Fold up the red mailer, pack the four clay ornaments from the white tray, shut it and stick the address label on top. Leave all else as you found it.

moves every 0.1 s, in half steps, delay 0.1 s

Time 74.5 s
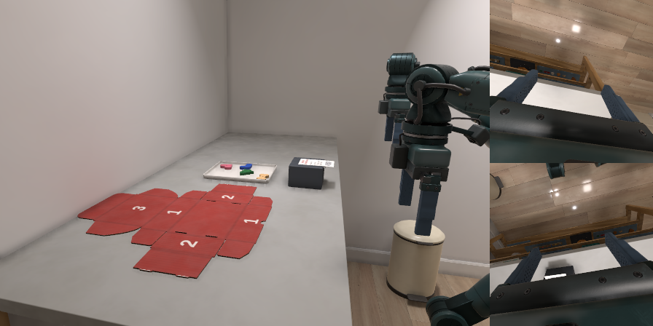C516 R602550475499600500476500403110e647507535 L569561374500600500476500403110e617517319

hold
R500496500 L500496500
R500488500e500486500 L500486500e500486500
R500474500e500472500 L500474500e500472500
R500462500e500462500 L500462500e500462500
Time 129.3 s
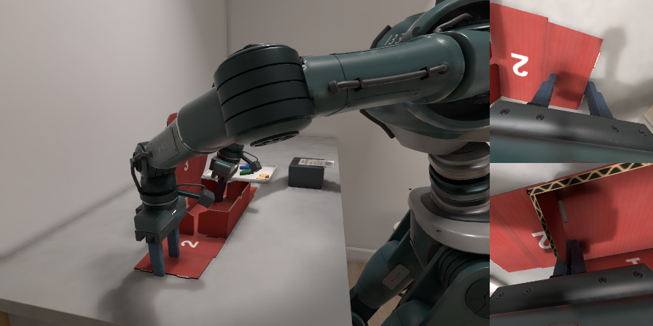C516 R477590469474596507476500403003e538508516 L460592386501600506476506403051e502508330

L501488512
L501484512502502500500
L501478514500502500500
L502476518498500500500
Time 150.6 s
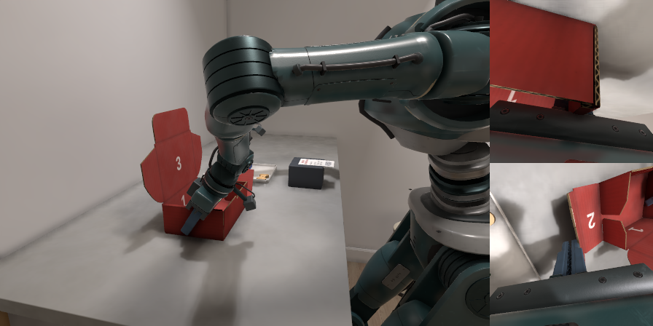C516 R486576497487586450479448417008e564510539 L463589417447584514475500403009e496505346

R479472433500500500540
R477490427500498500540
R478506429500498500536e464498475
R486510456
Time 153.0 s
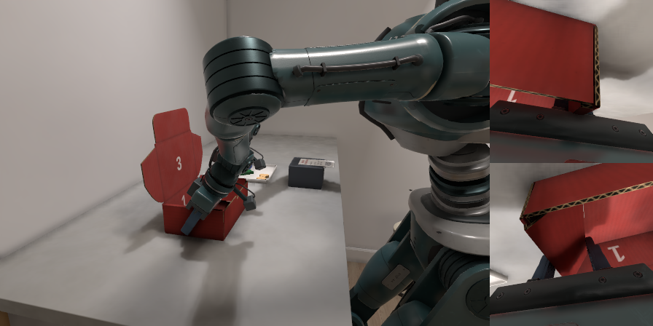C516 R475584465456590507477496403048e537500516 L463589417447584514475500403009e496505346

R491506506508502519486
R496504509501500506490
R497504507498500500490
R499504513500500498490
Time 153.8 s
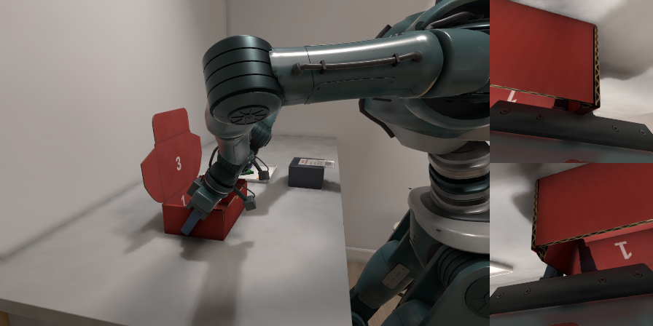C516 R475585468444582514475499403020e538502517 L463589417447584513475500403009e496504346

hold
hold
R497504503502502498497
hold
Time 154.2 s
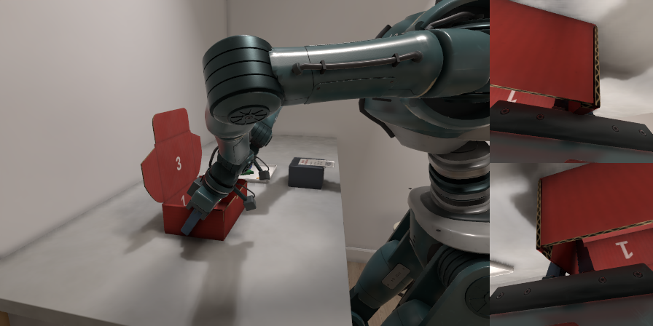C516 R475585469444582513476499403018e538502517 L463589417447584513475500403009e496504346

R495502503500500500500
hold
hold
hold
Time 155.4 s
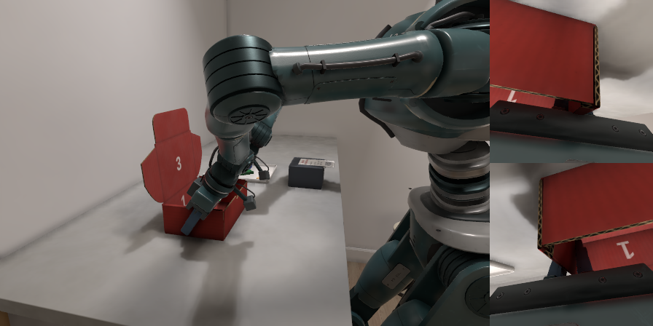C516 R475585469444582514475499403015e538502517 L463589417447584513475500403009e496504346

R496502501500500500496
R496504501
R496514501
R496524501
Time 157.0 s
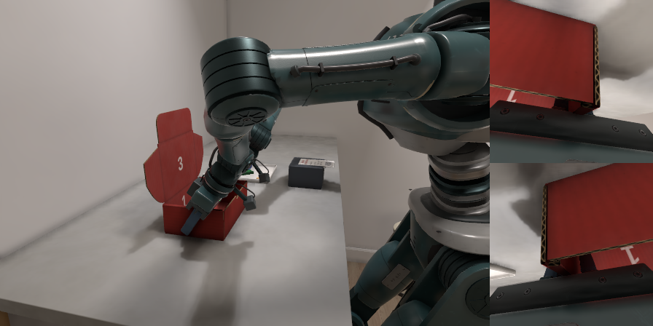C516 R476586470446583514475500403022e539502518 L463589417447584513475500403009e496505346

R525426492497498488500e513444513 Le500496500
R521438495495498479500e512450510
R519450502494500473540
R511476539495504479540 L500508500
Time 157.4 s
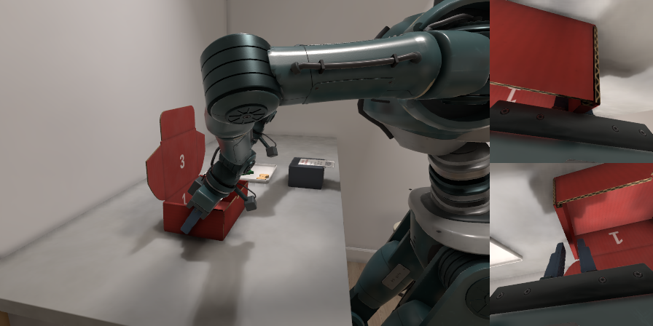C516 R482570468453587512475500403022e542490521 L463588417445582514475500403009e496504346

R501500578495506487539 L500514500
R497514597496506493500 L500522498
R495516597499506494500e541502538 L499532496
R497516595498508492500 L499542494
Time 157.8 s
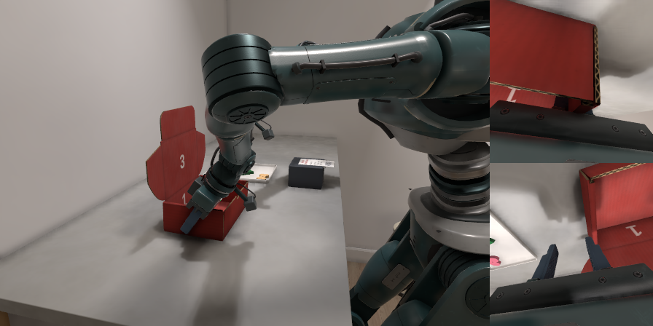C516 R483567482464593509472499404052e550489529 L463588417445583514474500403009e496504346

R495514597498508492500 L499550494
R495516597499508494500 L500550492
R493516598499508494500
R493514596498508492500e527510519
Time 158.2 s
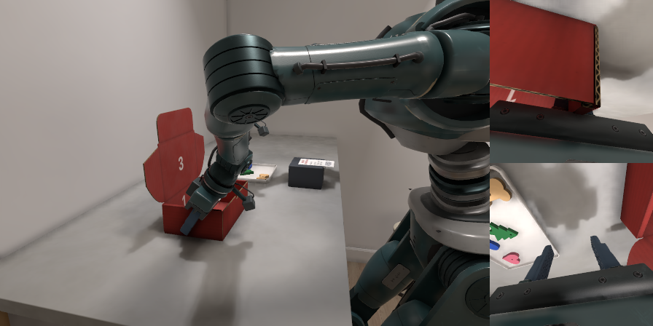C516 R483570503469594510466499406064e558490536 L463589417447584514474500403009e496504346

R493514596498508492500e522506514
R493514598498508492500e517510511
R493516598498506492500e512514508
R493514596499506494500e505516505
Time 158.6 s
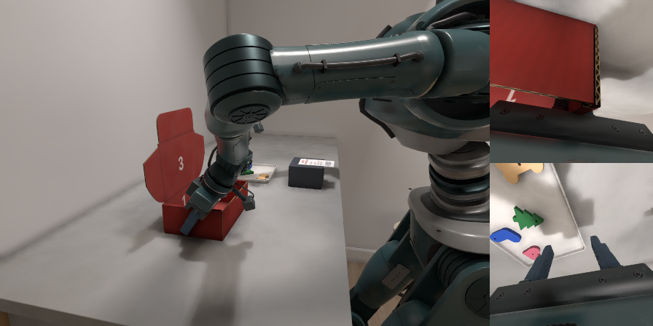C516 R482572525474596510461499408064e563492539 L463589417447584514474500403009e496504346

R493514596499508494500e502514502
R495514597498508492500
R495512589499506494500
R496508554499504496500
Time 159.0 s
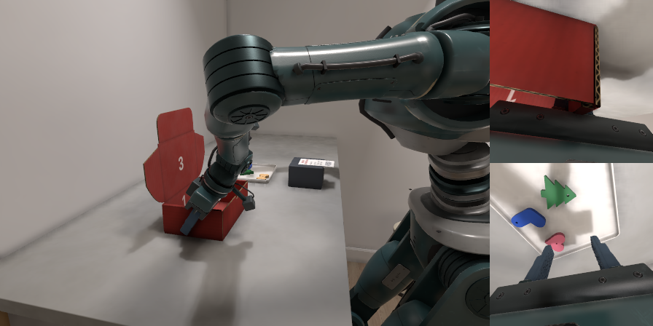C516 R482574546480597509456499410064e564496540 L463589417447584514474500403009e496504346

R496506517
R494502499
hold
hold
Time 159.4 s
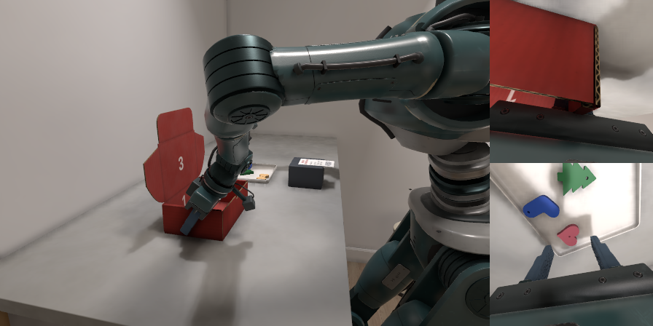C516 R482575553481598509454499411064e563498539 L463589417447584514474500403009e496504346

hold
hold
R494502499
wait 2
R496504501
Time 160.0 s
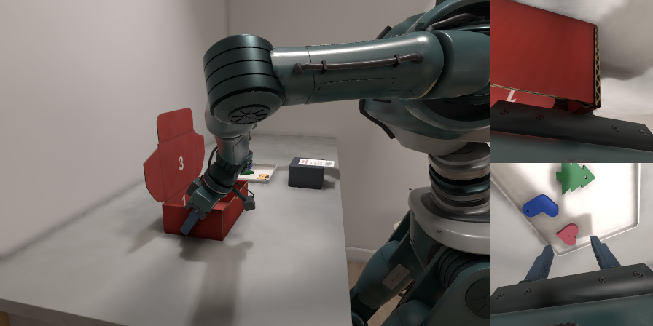C516 R482575553481598509454499411064e562498539 L463589417447584514474500403009e496504346

hold
R491518506 L500538492502500508513
R485544514500502500500 L500520492
R485558516 L508490490e502496491
R490554510 L522454487e503472479
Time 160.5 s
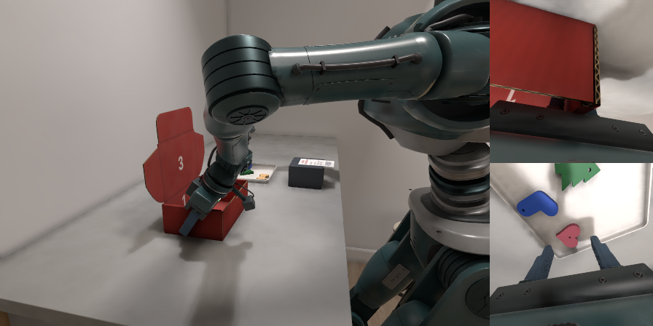C516 R480581555481598509454499411064e560501538 L463589417448584514474500403022e496504345

R495540507 L524424490501500506500
R498534502 L525422494499500494500
R498526500 L518432498495500485500
R500514500 L512440499492502475500
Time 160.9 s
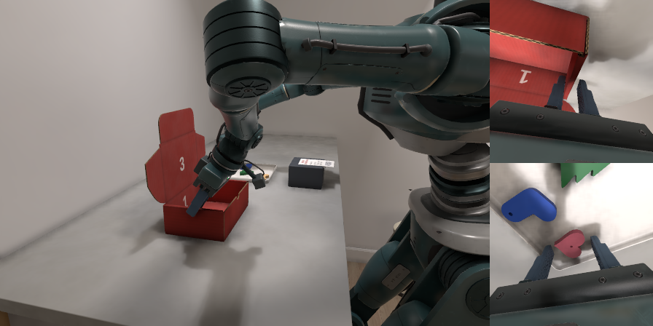C516 R478590556481598509454499411064e557507535 L469574415449585514474500403022e498496340

L509456502493502477500
L505480503497500486500
R502510500500500498500 L500498502499500496500
hold
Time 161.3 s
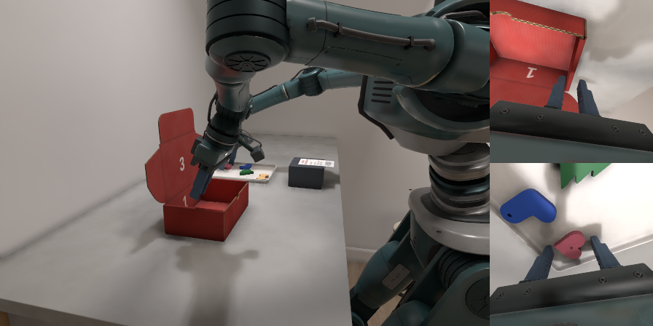C516 R478590556481598510454500411064e556508535 L471566415461591511474500404022e498489340

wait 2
R500504500
R498502500500500500497
R498500500
R500500500498500500497
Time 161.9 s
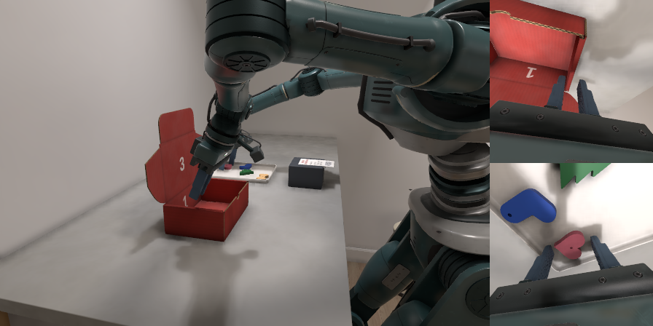C516 R478590556482598510453500412063e556508534 L470566415461591511473500404022e498489340

R500500500498500500497
R500502500500500500497
R500502500500500500497
R500500500500500500497
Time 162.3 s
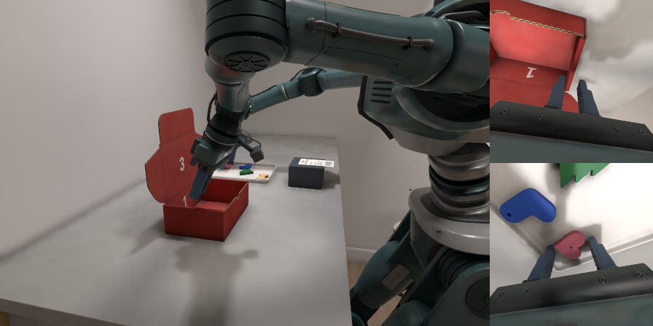C516 R478590556482598509453499411057e556508534 L470566415461591511473500404022e498489340

R500500500500500500497
R500502500500500500497
R500502500500500500497
R500500500500500500497
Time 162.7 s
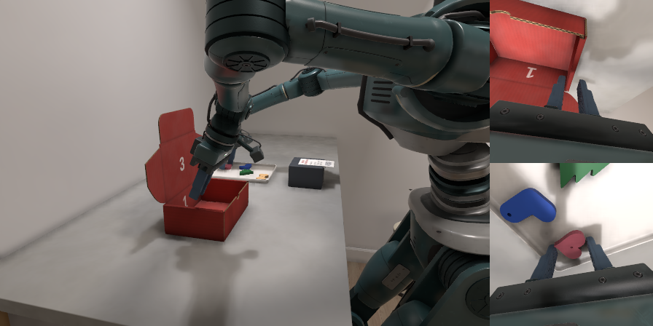C516 R478590556482598509454499411051e556508534 L470566415461591511473500404022e498489340

R500500500500500500497
hold
R500500500500500500497
R500500500500500500497
R500502500500500500497
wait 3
R502500500
R504500499
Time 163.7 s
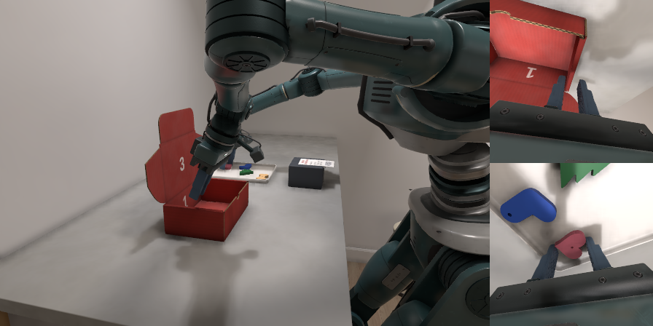C516 R478590556482598509453500411048e556508534 L470566415461591511473500404022e498489340

R504500501
hold
hold
hold
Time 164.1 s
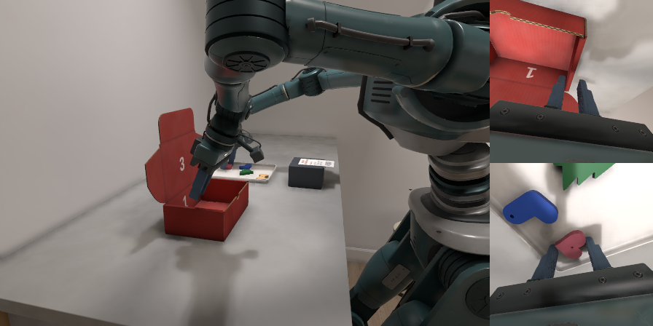C516 R479590556482598509453500411048e557508535 L470567415461591511473500404022e498489340

R499468496e506474507 L491492488507526503500e513492464
R500438490e515456513 L482484475512552506506
R501436459500498502500e518454516 L478478468516562507500
R503456430500496502500 L477480472515560505500
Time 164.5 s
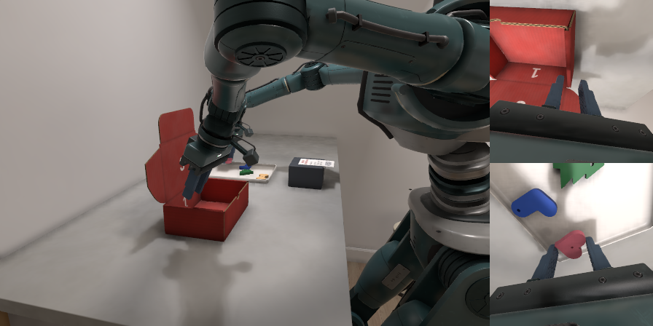C516 R479581554481598509454499411048e558503536 L468564411463589526450504413028e501488332

R504472415500494500500 L472476476513556505500
R503480411500494500500 L468474474513554505500
R502482409500494500500 L462472478512552506500
R503482411500494500500e492476494 L459470481512550506500e512532479
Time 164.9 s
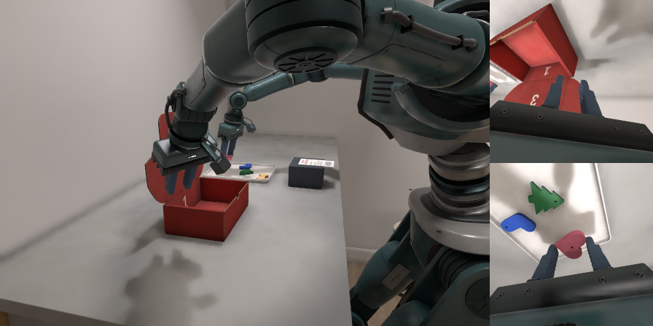C516 R480575536480598509457500410048e561496538 L461559406476584548419510442028e509489318

R503484411498494500500e488476490 L459466481512552506500e506550488
R503482403498494502500 L456464477514556507500e493548504
R503480395500494502500 L454466478516560507500e483534524
R503480393500494500500 L459474491516560507500
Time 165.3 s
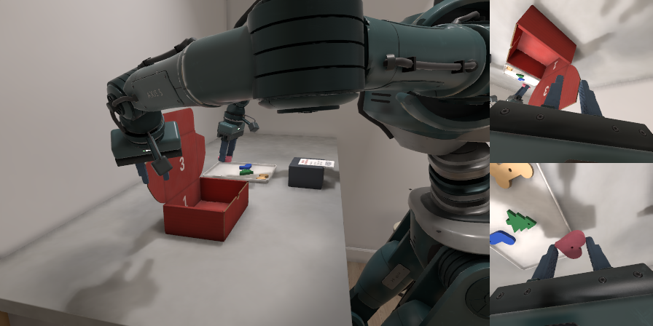C516 R480571515478597508461499408048e558491536 L452551400495578562403510479028e509498316

R501480393500492500497 L464486506514556507500
R498484392500492502497e459484464 L473506527512550508500
R492486393498494502497e453484455 L484518536510540506500
R479490396498494500497 L491514525505522503500
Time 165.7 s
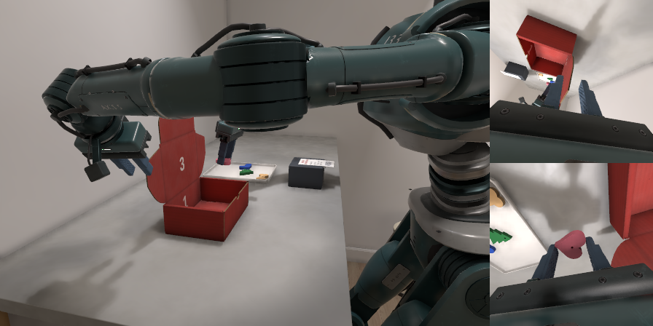C516 R480567494477597508466500406048e551488530 L445549402516572567402507517028e502504329

R470494396500492500497 L497506507
R466496395500492502500
R464496395500494502500e448502425 L500500498500500500500
R463496398500494502500e451502419
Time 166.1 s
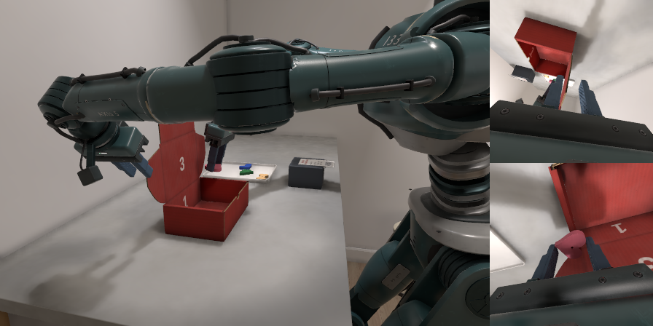C516 R474566468476597507471500404048e539488516 L445551405522571567404505527028e499506336

R467496407500494502500e461506425
R481498445
R495500485498498500500
R498500502498500500497
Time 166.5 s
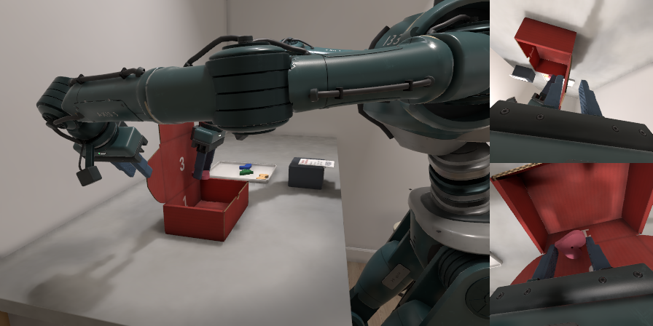C516 R468565452475597507474500403048e530489501 L444551405522570567404505527028e499506336

R500500502500500500497
R500500500500500500497
R500500500500500500497
R500500500500500500497
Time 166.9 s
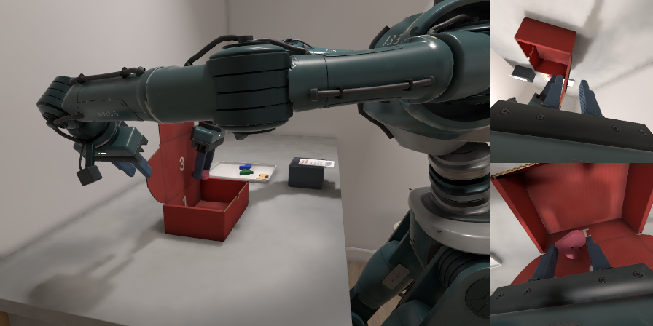C516 R468565452475597506474500403048e530489501 L444551405522571567404505527028e499506336

R500500500500500500497
R500500500500500500497
R500500500500500500497
R500500500500500500497
R500500500500500500497
R500498500500500500497
R500498502500500500497
R500500502500500500497
R500500500500500500497
R500500500500500500497
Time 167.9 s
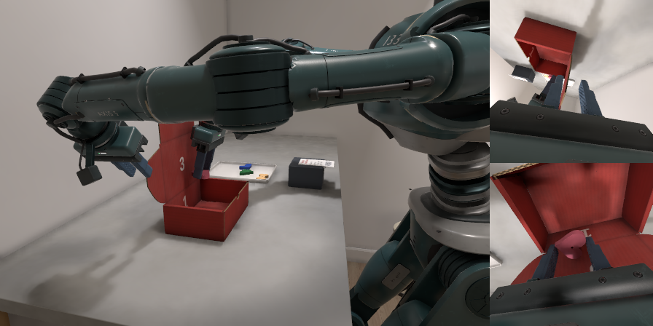C516 R468565452475597506474500403048e530489502 L444551405522571567404505527028e499506336

R500500498500500500490
R501500496500498500490
R505510493500498500490
R505546495500500500490
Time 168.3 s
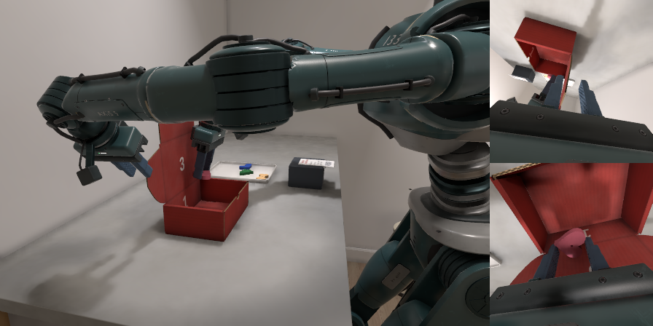C516 R468565452475597506475500403036e530489501 L444551405522571567404505527028e499506336

R502584498500500500465
R500572500
R500530500e496512493
R500502500
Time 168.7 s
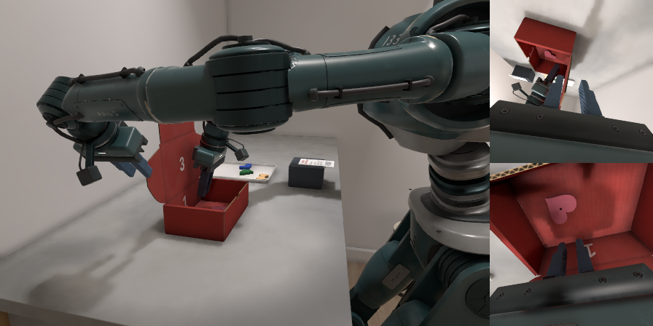C516 R469579451475597506475500403013e529497500 L444551405522571567404505527028e499506336

hold
L500502500
R504502499500500500540 L500500500
R514506497500500498540
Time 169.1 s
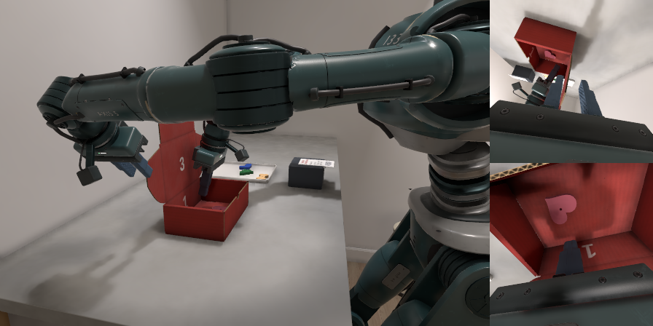C516 R469578451475597506475500403000e529496499 L444551405522571567404505527028e499505336

R521510495500500498540
R523512495500500498540
R521510495500502498540
R521510495499502496539
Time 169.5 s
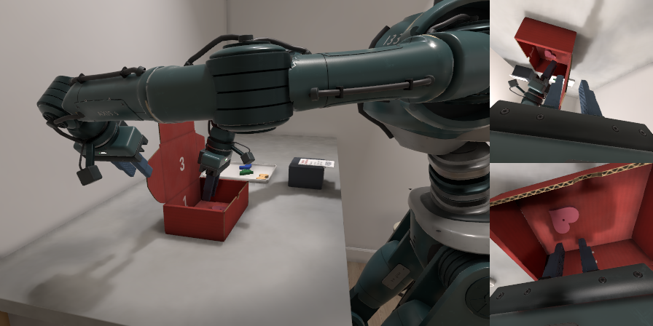C516 R473581450476597506475500403030e529496500 L444551405522571567404505527028e499505336

R521510495
R523510495500500498500
R523510495500500498500
R523512495499500496500
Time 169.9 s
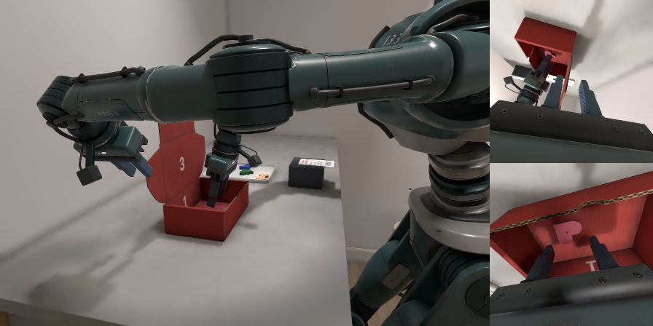C516 R478583449478597506474500403064e530497501 L444551405522571567404505527028e499505336

R518514496
R510520498e497506495
R502526500e496508491
R500528498
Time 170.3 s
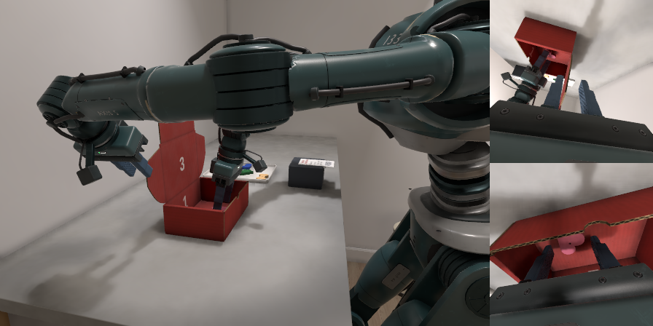C516 R481587448480598505474500403064e530498501 L444551405522571567404505527028e499505336

R500522500
R500510500
hold
hold
R500500500
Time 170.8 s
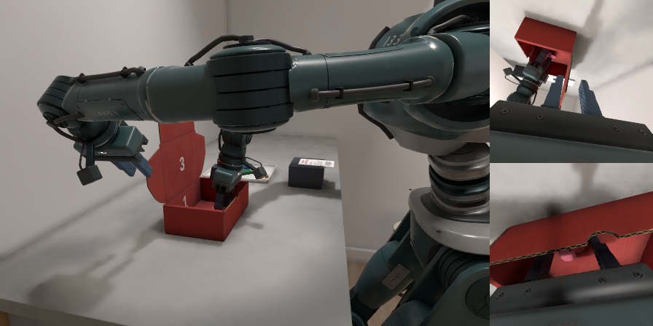C516 R481590448480598505474500403064e529501500 L444551405522571567404505527028e499506336

R500500500500500500497
R500498500500500500497
R500498500500500500497
hold
R500500500500500500497
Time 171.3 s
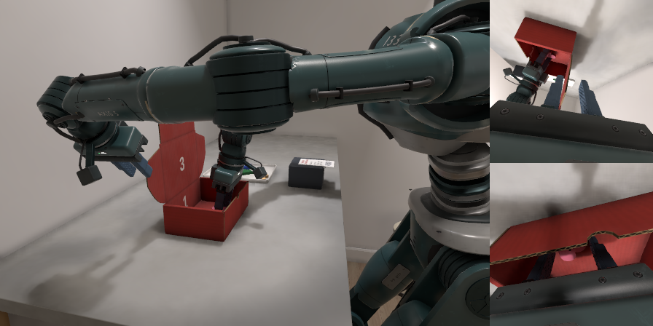C516 R481590448480598506474500403059e529500500 L444551405522571567404505527028e499506336

hold
R500500500500500500497
hold
R500500500500500500497
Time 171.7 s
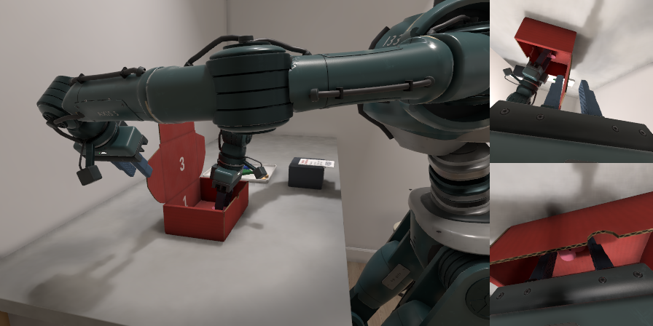C516 R481590448480598506474500403053e529500500 L444551405522571567404505527028e499506336

hold
R500500500500500500497
hold
R500500500500500500497
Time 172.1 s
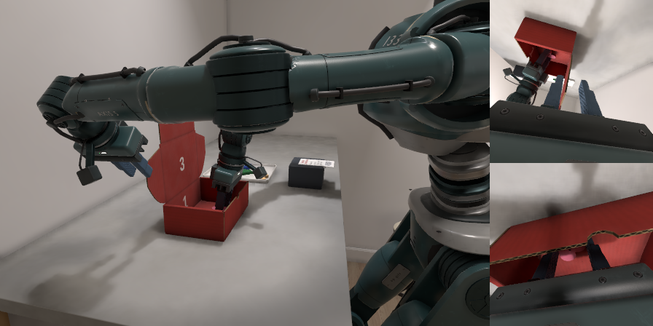C516 R481590448480598506474500403047e529500500 L444551405522571567404505527028e499506336

hold
R498500500500500500497
hold
R500500500500500500497
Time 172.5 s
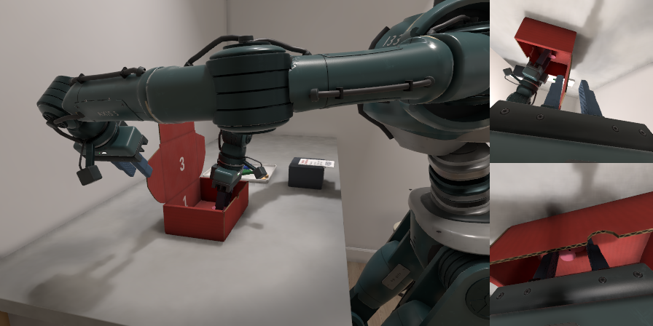C516 R481590448480598506474500403045e529500500 L444551405522571567404505527028e499506336

R502500500500500500497
R500500500500500500497
R500500500500500500497
R500500500500500500497
